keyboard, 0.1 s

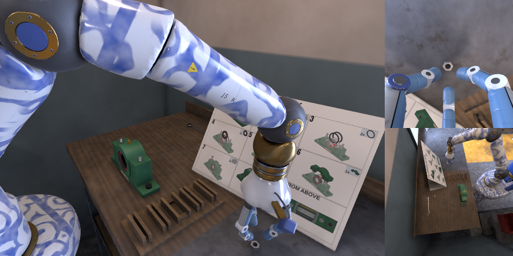R 138 389 321, -1 100 0, -89 -1 45, 27, tips 0 -22 147, 19 11 147, -19 11 147. Base. Camera 1292, 0 43 90, 100 -1 0

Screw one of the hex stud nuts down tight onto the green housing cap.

> f1
